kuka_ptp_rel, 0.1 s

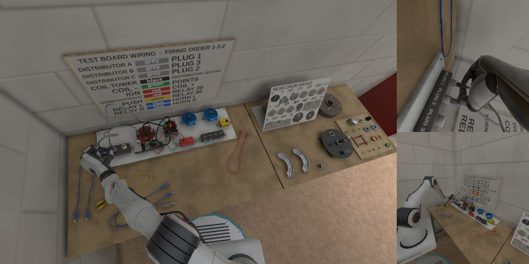R joints -53 55 86 39 -46 -78, 662 602 91, 93 -5 -37, 8 99 7, 0, tips 23 52 154, 26 81 156, 9 64 90, -14 60 80, -31 59 72. Torso joints 539. Base. Camera 300 244 989, 42 -14 -89, -9 -99 11

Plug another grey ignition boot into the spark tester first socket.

PTP_REL {A1 0.01, A2 0.21, A3 -0.04, A4 -0.06, A5 -0.17, A6 0.17}
